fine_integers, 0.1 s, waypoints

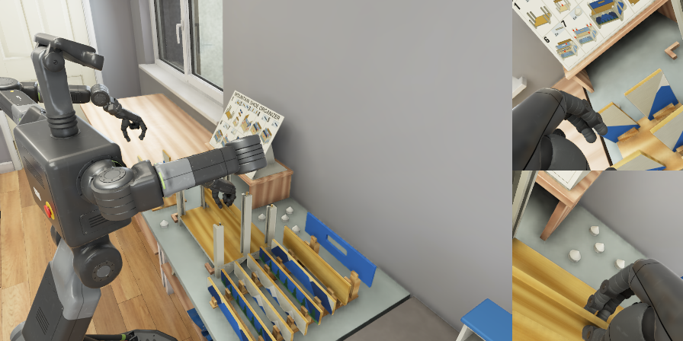R 454 -53 946, 2 1 -100, 97 -23 2, 4, tips 15 36 124, 24 54 126, 6 55 125, -10 41 59, -20 37 56. L 363 421 1084, 0 0 -100, -98 21 0, 36, tips 15 -21 124, 24 -72 126, 6 -72 125, -10 -40 66, -21 -39 60. Base. Camera -252 -913 1719, 62 61 -49, 72 -70 4
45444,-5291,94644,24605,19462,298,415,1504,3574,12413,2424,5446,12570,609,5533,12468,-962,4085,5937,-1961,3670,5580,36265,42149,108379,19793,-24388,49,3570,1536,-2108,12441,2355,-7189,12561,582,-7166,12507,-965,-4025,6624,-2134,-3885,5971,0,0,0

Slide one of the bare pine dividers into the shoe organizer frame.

45486,-5339,91372,24611,19526,295,0,1693,5121,11891,2202,4493,12236,534,4817,12158,-990,4023,5926,-1880,3667,5607,36275,42122,108297,19795,-24395,39,3606,1549,-2084,12443,2353,-7209,12564,579,-7184,12512,-966,-4027,6634,-2097,-3965,5975,-35,36,-5
